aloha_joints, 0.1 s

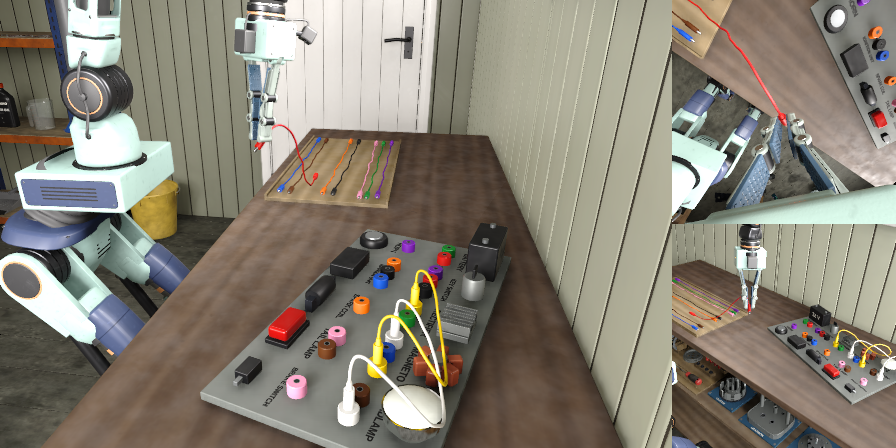R joints 0 6 -17 108 -5 69 -65, 396 -135 224, -8 -9 -99, 76 -65 -1, 10. Torso joints 265. Base. Camera 614 -1035 446, -8 91 -40, 100 9 0
[0.001, 0.110, -0.296, 1.890, -0.082, 1.201, -1.134, 0.08, 0.265, 0.000, 0.000, 0.000]

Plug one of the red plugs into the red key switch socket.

[0.132, 0.181, -0.362, 1.786, 0.086, 1.187, -1.269, 0.00, 0.265, 0.000, 0.000, 0.000]
